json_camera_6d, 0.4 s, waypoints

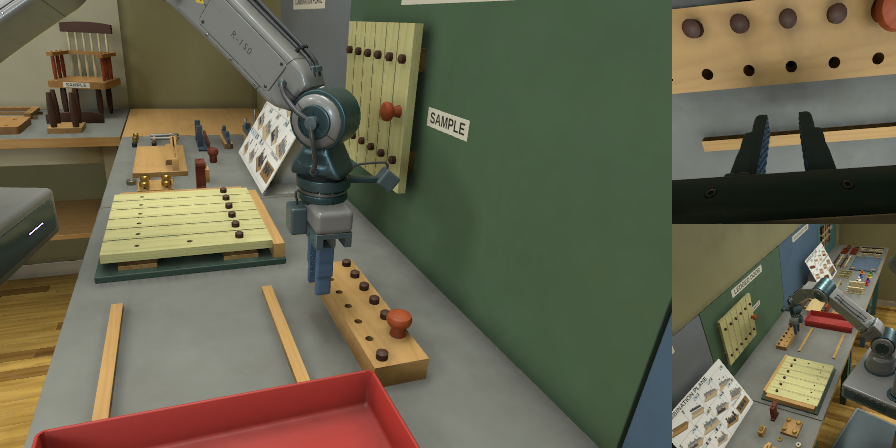R -24 77 670, -5 92 38, 31 38 -87, 25. Base. Camera 1212, 5 -92 -38
{"arm": {"position": [-0.024, 0.077, 0.670], "rotation": [0.948, -0.073, 0.309, 0.313, 0.379, -0.871], "gripper": 0.025}, "base": [0.000, 0.000, 0.000]}

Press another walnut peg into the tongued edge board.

{"arm": {"position": [0.057, 0.125, 0.570], "rotation": [0.948, -0.078, 0.308, 0.314, 0.375, -0.872], "gripper": 0.025}, "base": [0.000, 0.000, 0.000]}
